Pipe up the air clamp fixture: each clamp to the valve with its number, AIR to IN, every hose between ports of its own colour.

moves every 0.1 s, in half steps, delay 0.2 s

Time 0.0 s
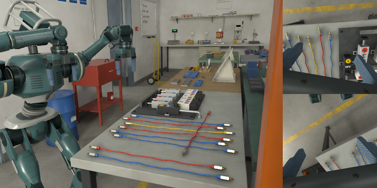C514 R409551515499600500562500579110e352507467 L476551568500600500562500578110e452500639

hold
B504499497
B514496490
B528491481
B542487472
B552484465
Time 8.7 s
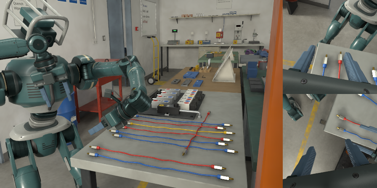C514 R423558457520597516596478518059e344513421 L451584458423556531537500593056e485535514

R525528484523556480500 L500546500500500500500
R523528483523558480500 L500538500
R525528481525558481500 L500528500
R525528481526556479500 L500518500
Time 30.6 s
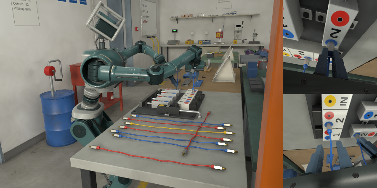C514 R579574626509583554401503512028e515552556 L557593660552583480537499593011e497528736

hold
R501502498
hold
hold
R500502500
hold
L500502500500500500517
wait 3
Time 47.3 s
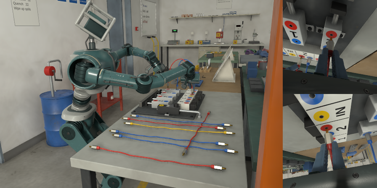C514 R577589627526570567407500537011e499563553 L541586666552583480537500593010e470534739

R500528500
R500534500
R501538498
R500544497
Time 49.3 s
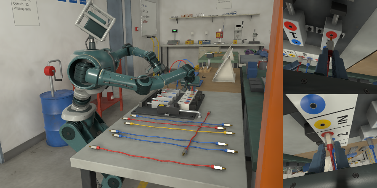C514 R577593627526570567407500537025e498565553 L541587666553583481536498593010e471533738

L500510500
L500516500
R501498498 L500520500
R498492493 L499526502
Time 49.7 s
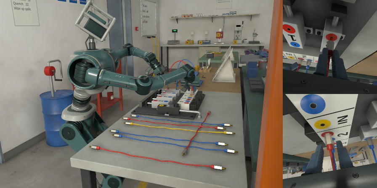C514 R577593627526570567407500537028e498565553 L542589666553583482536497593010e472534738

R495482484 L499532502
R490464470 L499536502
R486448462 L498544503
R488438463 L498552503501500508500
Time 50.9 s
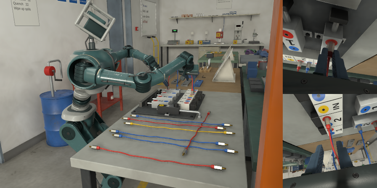C514 R573574616526570567407500537028e498559541 L541593665554582481537497593011e472537738

hold
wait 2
R500502500
hold
R500502500
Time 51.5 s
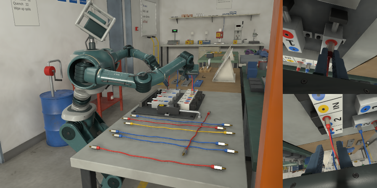C514 R573573616526570567407500537028e498558541 L541593665553583481537497593011e472536738

hold
R500502500
hold
L499500502502500501517
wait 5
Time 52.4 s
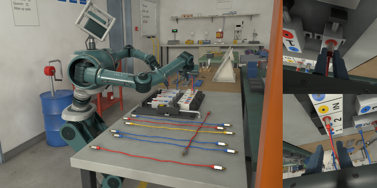C514 R573574616526570567407500537028e498559541 L541593666552583482537497593018e472536738

hold
hold
R501502496497498498500 L499494502
R501504488491494496500 L493486502
R503508472479486491500 L483472499
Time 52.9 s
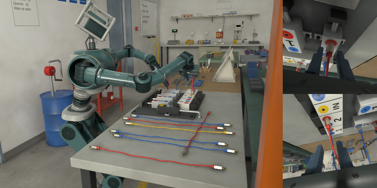C514 R573574616526570567407500536028e498559541 L541592666552583482537497593028e472536738

R506514456468478486500 L468458493502500507500
R509518446459472481500 L452456474507498518500
R509520439454468478500 L441470442510498533500
R510518434451466478500 L438486420514500544500e583432430
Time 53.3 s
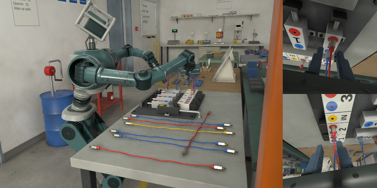C514 R574576609525579557404514524028e499555541 L536586665550585483537497593028e470535739

R511518433451466478500 L438496413516500548500e589428410
R513518434451468478500 L440500411516500548500e585440399
R513518434450468477500 L440502411515500547500e579456394
R513516434450466477500 L438502410516500548500
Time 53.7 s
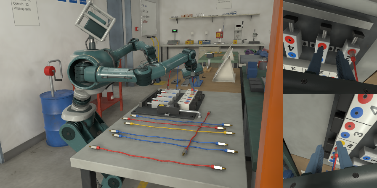C514 R576580596528590533406532491028e499550539 L523583649521598494537497593028e485523726

R513514434451466478500 L437500411516500548500
R514514435451468478500 L440500411515500547500
R516512437451468478500 L440498414515500547500
R516512437451466478500 L440498414516500548500e540518385
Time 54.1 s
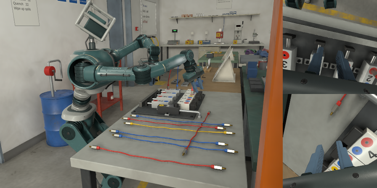C514 R579583582538592508419537456028e498547535 L510583631487599507537498593028e501516702

R514512435451466478500 L440496414516500548500e530522385
R516510437451466478500 L440496414516498548500
R516508439453468476500 L440494414516498545500
R515508441454468478500 L446492419514500544500
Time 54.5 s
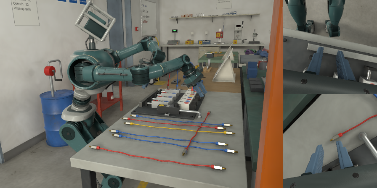C514 R582586568554583487439528425028e495547528 L498582613455587519537499593028e509519678

R513508444456470479500 L452492428514500538500
R511506456462474484500 L464494445510500530500e495534431
R507504470474482488500 L477496465505500519500
R505502484485490493500 L488500483503498510500
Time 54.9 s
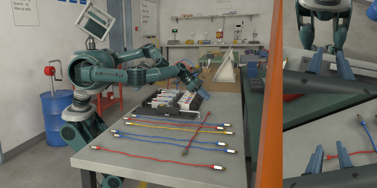C514 R585588556570567476462507408028e491547519 L487580596431567528537499593028e512530656

R502502494 L495500494502498504500
hold
hold
hold
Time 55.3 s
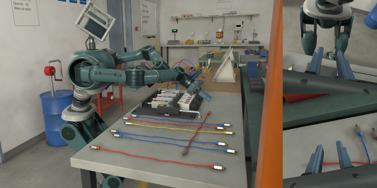C514 R586588553575562475469499405028e489547516 L484580593426561529536499593028e511533649

hold
hold
R500498500
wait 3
B500498500
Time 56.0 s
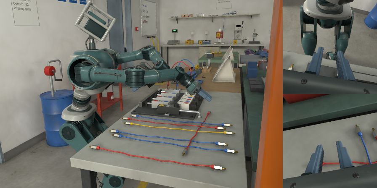C514 R586588553575562475469500405028e489547516 L485580593427561529536499593028e511533649

B500494500
B500488500
B500481501
B500475501
B499471501
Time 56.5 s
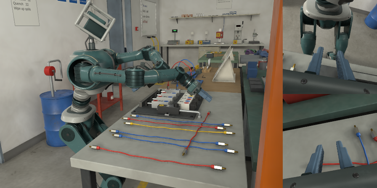C514 R586588550575562475468499405028e489547513 L484580591427561529536499593028e511533647

B499468501
B499466502
B500465502
B500465501
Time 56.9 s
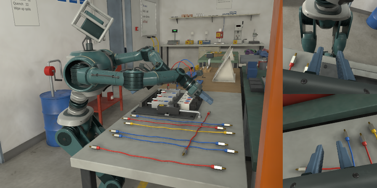C514 R584588539575562475469500405028e488547502 L483580579426561529536499593028e509533635

B500466501
B499469501
B499474501
B499479501
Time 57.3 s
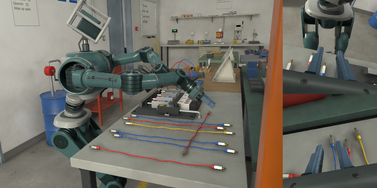C514 R582588525575562476469500405028e486547487 L481580564426561529536499593028e507533621

B500484501
B500491501
hold
hold
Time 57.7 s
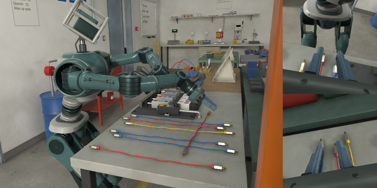C514 R581588516575562476470500405028e485547478 L479580555426561528535499594028e505533612

hold
hold
R499510494 L500516497
R499522492 L498536496
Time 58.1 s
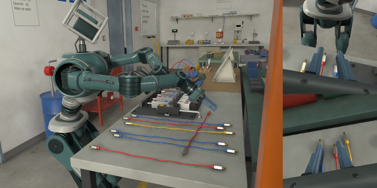C514 R581588516575562476470500405028e485547477 L479580555426561528535499594028e505533611

R499540492 L498564493
R499552494 L498582493
R498548496 L498572496e500538487
R500532500 L500550497e499524492
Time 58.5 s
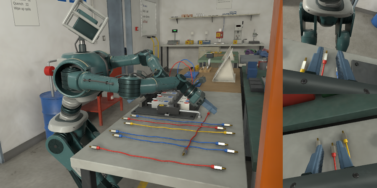C514 R581592514575562476470500405028e485549477 L479587554426561528535499594028e505537610

R500514500 L500524500498500499500e500510493
hold
L500500500
hold
